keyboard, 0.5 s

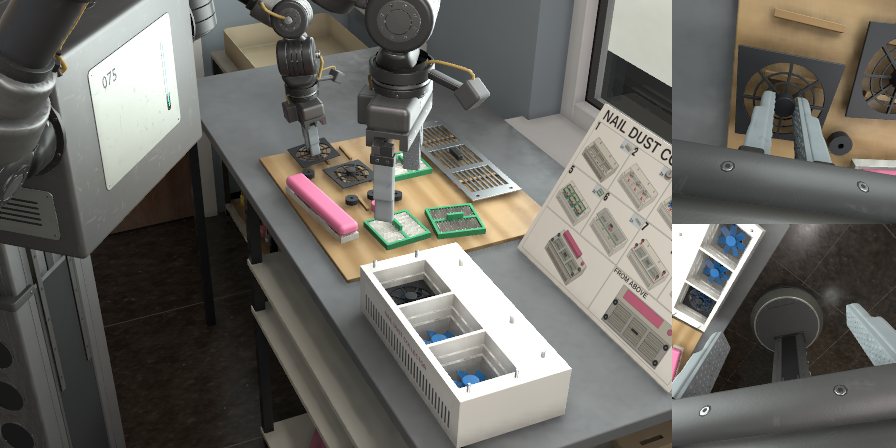R 64 554 943, 0 100 0, -31 0 -95, 110. L -63 948 1775, 12 99 4, 36 0 -93, 18. Base. Camera 988, -1 54 84, 100 1 0

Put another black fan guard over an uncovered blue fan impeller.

L> d41 r50 s58 k1 j1 x18
